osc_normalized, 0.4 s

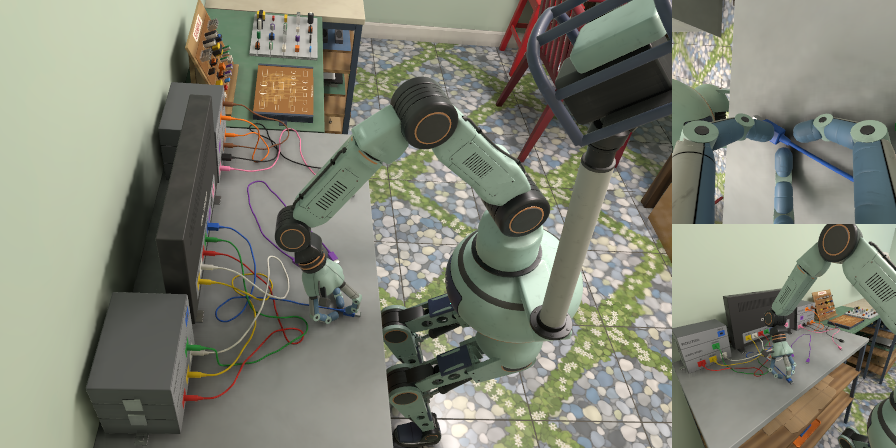R 333 160 6, -48 21 -85, 78 -35 -52, 22, tips 0 -19 133, 17 9 132, -17 9 132. Base. Camera 481 931 1123, -9 -68 -73, -100 4 9

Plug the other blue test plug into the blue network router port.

[-0.011, 0.004, -0.004, 0.000, 0.000, 0.000, 0.83, 0.000, 0.017, -0.006, -0.043, -0.027, -0.004, 0.054, -0.039, -0.007, 0.000, 0.000, 0.000]
